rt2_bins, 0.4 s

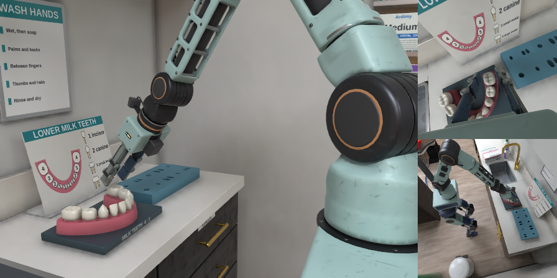R 606 -194 961, 64 -11 -76, -19 -98 -1, 42. Base. Camera 47 504 1232, 40 -89 -21, -91 -41 -1

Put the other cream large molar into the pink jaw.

0 102 137 165 128 128 128 178 128 128 128
